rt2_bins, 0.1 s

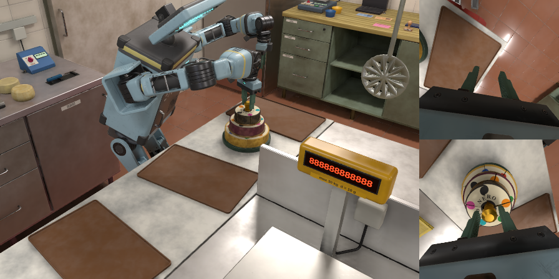R 462 -4 182, 0 0 -100, -80 60 0, 41. L 425 384 212, 0 0 -100, 1 100 0, 44. Base. Camera 847 -1522 1003, -29 79 -54, 94 34 -1

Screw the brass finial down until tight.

0 128 128 128 128 128 174 160 128 128 128 128 128 128 153 128 128 128
